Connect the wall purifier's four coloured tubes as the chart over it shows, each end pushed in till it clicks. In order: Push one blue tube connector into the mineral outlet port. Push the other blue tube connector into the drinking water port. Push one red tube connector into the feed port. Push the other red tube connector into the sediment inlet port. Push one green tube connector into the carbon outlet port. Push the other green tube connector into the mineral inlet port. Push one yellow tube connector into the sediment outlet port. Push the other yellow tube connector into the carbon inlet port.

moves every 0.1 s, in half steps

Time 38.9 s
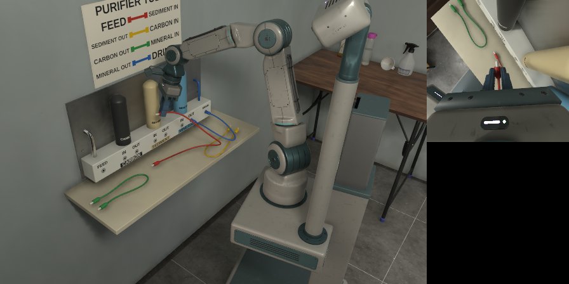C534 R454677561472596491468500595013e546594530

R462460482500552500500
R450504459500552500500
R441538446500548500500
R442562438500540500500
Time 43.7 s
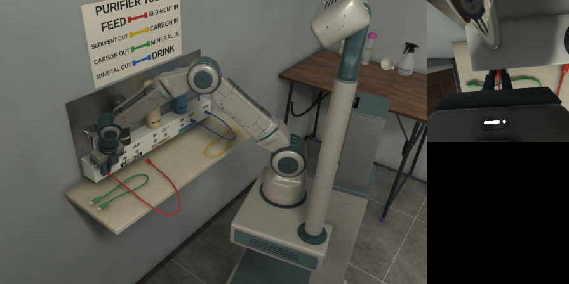C534 R405720523477596518563501578013e495620517

hold
hold
R502500501
R501498502
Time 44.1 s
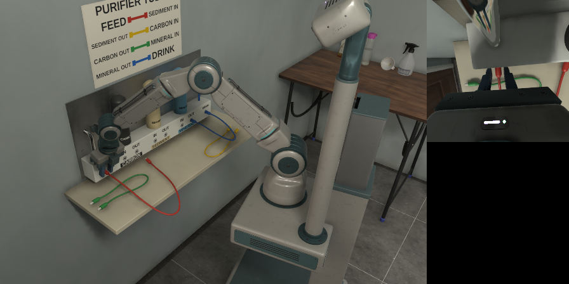C534 R405720522477596518563501578026e495620516

R508484500
R516468501500502500500
R535462517500506500500
R554466542500510500500
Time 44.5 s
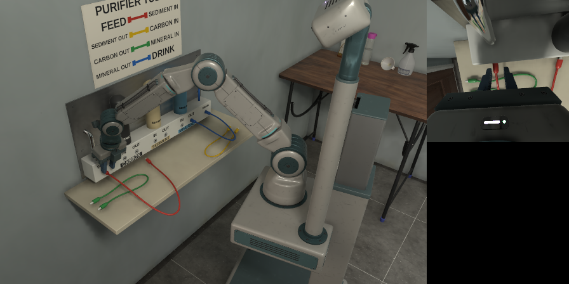C534 R409715523477596519564501577026e499616516

R573476568500514500500
R581484583500516500500
R583494592500518500500
R579502595500518500500
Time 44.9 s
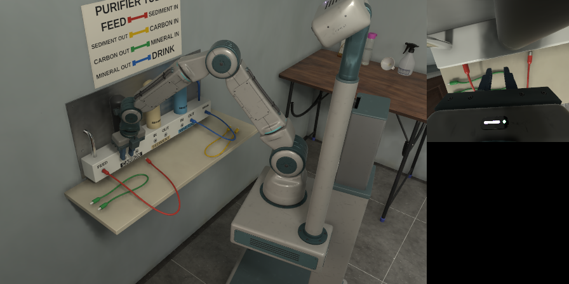C534 R424711539479595521572501569026e510607520

R570514593501518498500e534486533
R560526585501514498500
R541540563500510500500
R526550537500506500500
